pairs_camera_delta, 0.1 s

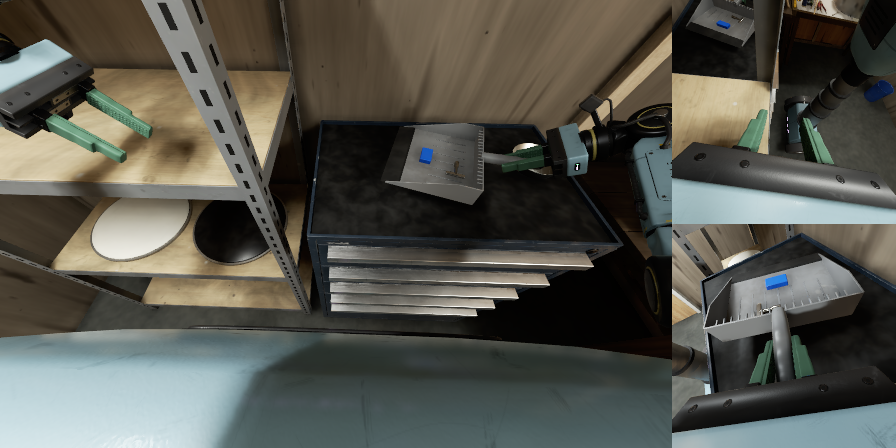R 407 -145 544, -76 9 64, 34 -78 52, 22. L -292 -119 324, 75 48 44, -21 82 -54, 46. Camera 1339, 0 -55 -83

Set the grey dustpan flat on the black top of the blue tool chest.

R: position x=+22 y=+17 z=+16 rotation rx=+0.1 ry=+0.1 rz=+1.1 grip=-22 | L: position x=+0 y=+0 z=+0
